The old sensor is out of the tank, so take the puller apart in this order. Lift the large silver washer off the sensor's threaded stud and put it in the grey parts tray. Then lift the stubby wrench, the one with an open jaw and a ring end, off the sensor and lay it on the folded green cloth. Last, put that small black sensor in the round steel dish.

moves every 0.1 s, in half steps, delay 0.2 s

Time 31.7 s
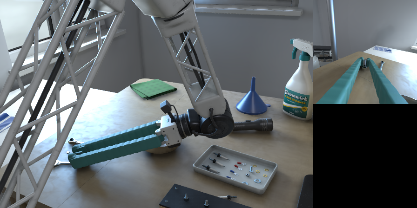C525 R432633453405529506507500600016e483492403

R526460495500502500500
R551458490500506502500
R577462483502510502500
R596474479502512502500
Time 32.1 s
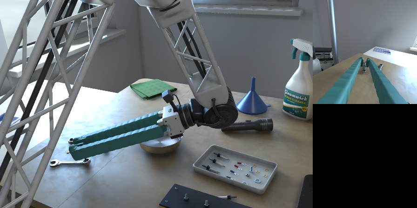C525 R436626452405530507508500600016e480489399

R607484477500512502500
R609492478500512502500
R609496478500514502500
R609498478500514500500
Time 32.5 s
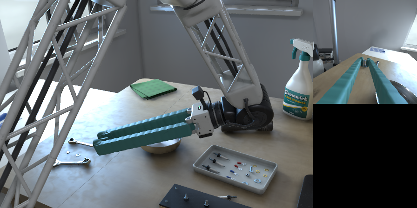C525 R456621448406529516517500599016e487488389

R609498476500514500500
R609500478500516500500
R611502478500516502500
R609500478500516500500
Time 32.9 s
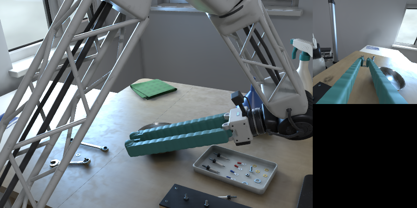C525 R483620442409529528530500595016e501493377

R609502478500516500500
R609500478500516500500
R611504478500516500500
R609506478500516500500
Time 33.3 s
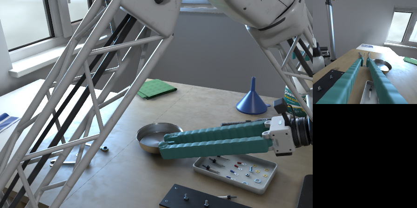C525 R506620437413529539541500591016e511498368

R609508478500514500500
R608510480500514502500
R602514480500512502500
R592520482500512500500
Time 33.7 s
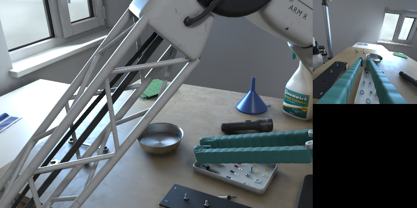C525 R526621432417530547549500587016e519503362

R566526487
R540528494502506500500
R518522500
R506512499
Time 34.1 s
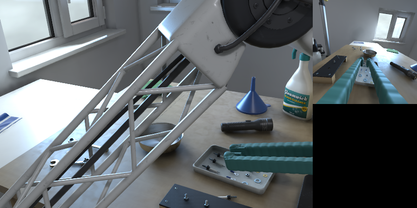C525 R543625428420529552554500584016e529511357

R500504502
hold
hold
R498500500
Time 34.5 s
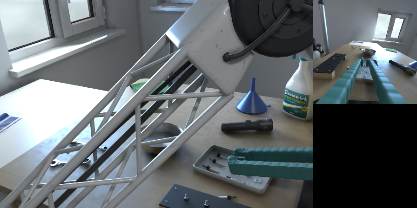C525 R544628428420529553555500583016e532514356

R498502500
R498510502
R495516503
R495516503
R498510502
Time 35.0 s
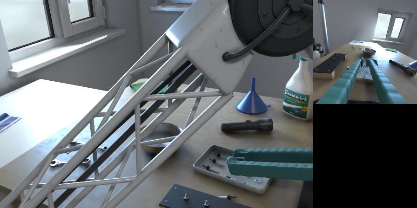C525 R544629429420529553555500583016e532515356

R500506500
R498504500
hold
hold
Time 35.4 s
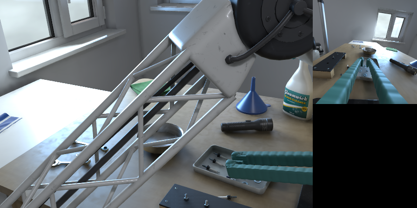C525 R544631429420529553555500583016e533515357

hold
R500500500498500500512
hold
hold
hold
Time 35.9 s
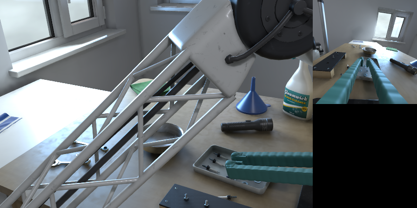C525 R543631429420529553555500583016e533515357

hold
hold
R500488500
R500470500
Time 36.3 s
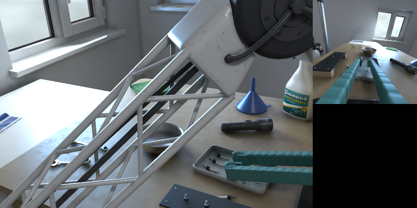C525 R543631429420529553555500583028e533515357

R481458504500498500500
R449458512500494500500
R421466518502490500500
R406478519502488500500
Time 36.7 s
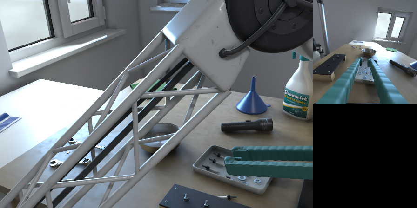C525 R542626429420529552555500584028e530512357

R400488520500486500500
R398490520500486500500
R397494522500484500500
R397496522500484500500
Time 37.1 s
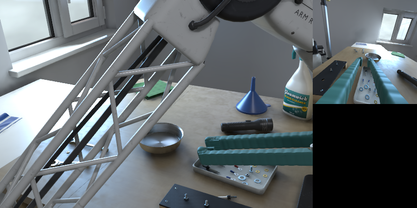C525 R523621433416529547549500587028e519503362

R397498524498482500500
R397498522498482500500
R397500522500482500500
R398500520500482500500
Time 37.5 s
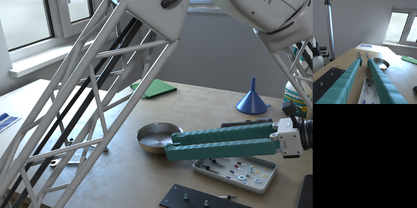C525 R502620438412529537539500592028e510497370

R397500522500484500500
R397500522500484500500
R397502522500484500500
R397504522500484500500
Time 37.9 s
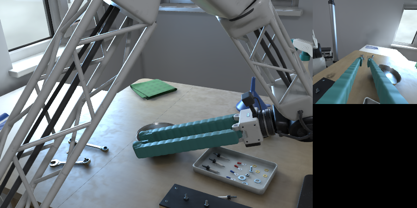C525 R480620443408529526527500596028e500493380

R399506522500486500500
R399510524500488500500
R404514521500490500500
R414520519500490500500
